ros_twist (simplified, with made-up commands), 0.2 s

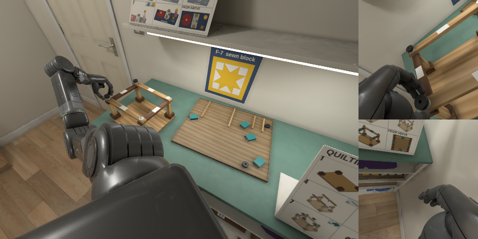R 276 -376 204, -25 4 -97, 95 -16 -26, 96, tips 15 -12 123, 21 106 124, 4 106 125, -13 107 122, -28 104 102. L -19 783 172, 6 2 -100, -86 -50 -6, 28, tips 15 -25 125, 24 -68 126, 6 -67 125, -10 -42 56, -22 -42 51. Base. Head 62 46. Camera 26 72 619, 33 61 -72, 88 -47 0

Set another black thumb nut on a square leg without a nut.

right_twist: {linear: {x: 0.000, y: 0.000, z: 0.000}, angular: {x: 0.00, y: 0.00, z: 0.00}}
right_gripper: {position: 0.096}
right_thumb: {thumb_x: 0.000, thumb_y: 0.000, thumb_z: 0.000}
right_index: {index_x: 0.000, index_y: 0.000, index_z: 0.000}
right_middle: {middle_x: 0.000, middle_y: 0.000, middle_z: 0.000}
right_ring: {ring_x: 0.000, ring_y: 0.000, ring_z: 0.000}
right_little: {little_x: 0.000, little_y: 0.000, little_z: 0.000}
left_twist: {linear: {x: 0.005, y: -0.004, z: 0.000}, angular: {x: 0.06, y: 0.02, z: 2.01}}
left_gripper: {position: 0.034}
left_thumb: {thumb_x: 0.000, thumb_y: 0.000, thumb_z: 0.000}
left_index: {index_x: 0.002, index_y: -0.001, index_z: -0.001}
left_middle: {middle_x: 0.000, middle_y: -0.007, middle_z: 0.000}
left_ring: {ring_x: 0.000, ring_y: 0.001, ring_z: 0.026}
left_little: {little_x: -0.002, little_y: 0.011, little_z: 0.023}
cmd_vel: {linear: {x: 0.000, y: 0.000}, angular: {z: 0.00}}
head: {pan: 0.00, tilt: 0.00}
